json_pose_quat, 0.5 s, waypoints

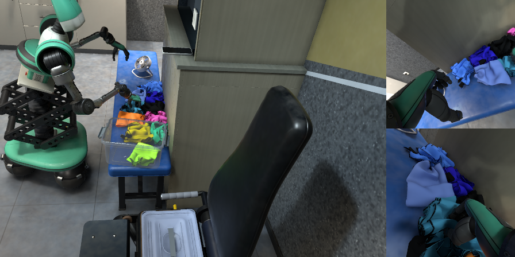R 568 11 21, 1 1 -100, 95 31 1, 5, tips 15 30 124, 21 50 125, 4 49 125, -13 48 122, -27 49 109. L 514 304 256, 1 0 -100, -100 2 -1, 72, tips 15 -3 125, 21 -90 125, 4 -90 125, -12 -91 122, -28 -92 108. Base. Camera 247 -1902 1300, 31 75 -59, 95 -30 11
{"right": {"position": [0.568, 0.011, 0.021], "rotation": [0.000, 0.587, 0.809, 0.008], "gripper": 0.005, "thumb": [0.015, 0.030, 0.124], "index": [0.021, 0.050, 0.125], "middle": [0.004, 0.049, 0.125], "ring": [-0.013, 0.048, 0.122], "little": [-0.027, 0.049, 0.109]}, "left": {"position": [0.514, 0.304, 0.256], "rotation": [0.002, -0.699, 0.715, -0.005], "gripper": 0.072, "thumb": [0.015, -0.003, 0.125], "index": [0.021, -0.090, 0.125], "middle": [0.004, -0.090, 0.125], "ring": [-0.012, -0.091, 0.122], "little": [-0.028, -0.092, 0.108]}, "base": [0.000, 0.000, 0.000]}

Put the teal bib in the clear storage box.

{"right": {"position": [0.568, 0.010, 0.058], "gripper": 0.000, "thumb": [0.020, 0.073, 0.103], "index": [0.018, 0.027, 0.114], "middle": [0.005, 0.036, 0.118], "ring": [-0.011, 0.043, 0.119], "little": [-0.027, 0.049, 0.110]}, "left": {"position": [0.514, 0.304, 0.255], "index": [0.021, -0.091, 0.126], "ring": [-0.012, -0.090, 0.122], "little": [-0.027, -0.093, 0.108]}}
